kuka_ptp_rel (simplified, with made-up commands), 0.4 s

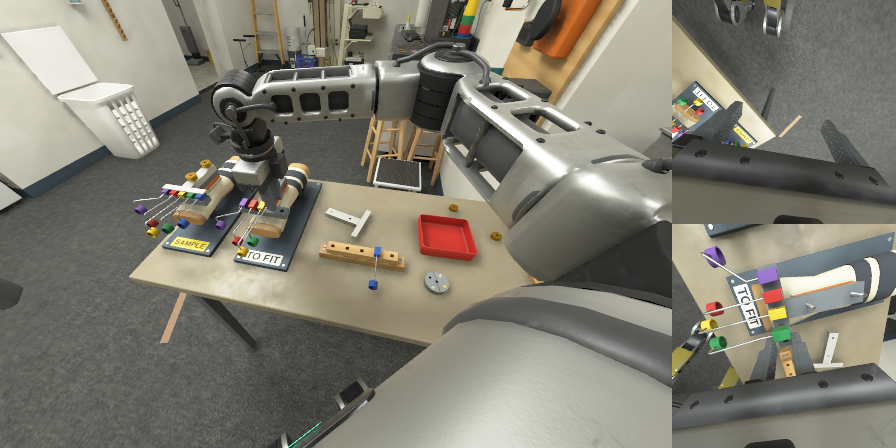R joints 94 27 -95 87 -92 88 13, 498 -113 956, 7 -7 -100, 73 -68 9, 22. L joints -30 126 50 122 -56 85 -125, 334 227 1095, 0 0 -100, 0 100 0, 110. Torso joints 407. Base. Head -31 47. Camera 108 -40 1279, 59 -35 -73, -51 -86 0

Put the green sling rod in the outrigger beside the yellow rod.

R: PTP_REL {A1 -1.30, A2 0.26, A3 -0.57, A4 0.03, A5 -1.15, A6 -1.49, A7 -0.30}
R: GRIP(9.8)
